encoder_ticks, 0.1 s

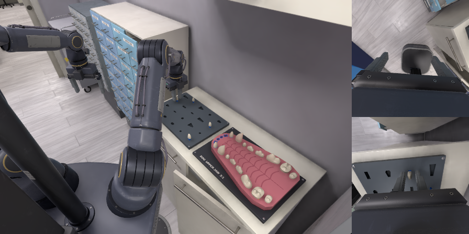R joints -13 56 -29 63 4 63 -48, 611 -238 815, 0 0 -100, 67 -74 0, 25. L joints -22 24 -5 93 -18 70 25, 456 134 955, 0 0 -100, 0 -100 0, 110. Torso joints 427. Base. Camera -257 -352 1454, 74 11 -66, 11 -99 -4
1899,2680,1714,2769,2095,2767,1501,25,1796,2322,1994,3107,1840,2845,2333,110,427,0,0,2048

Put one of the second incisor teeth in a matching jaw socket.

1898,2678,1714,2771,2095,2767,1501,0,1797,2322,1994,3107,1840,2845,2333,110,427,0,0,2048
